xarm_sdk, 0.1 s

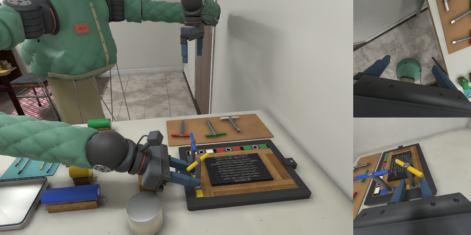R 931 -366 39, 69 56 -47, 63 -78 0, 34. L 673 88 185, 0 0 -100, 0 -100 0, 110. Camera 1120 -695 432, -49 70 -52, 83 55 -4
right.set_servo_cartesian([931.4, -366.4, 38.7, 179.7, -62.0, 39.3])
right.set_gripper_position(263)
left.set_servo_cartesian([672.7, 88.4, 185.4, -179.9, 0.1, 0.0])
left.set_gripper_position(850)

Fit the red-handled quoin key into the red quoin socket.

right.set_servo_cartesian([902.7, -386.6, 56.5, 179.6, -61.6, 40.5])
left.set_servo_cartesian([672.6, 88.6, 185.4, -179.9, 0.0, 0.0])
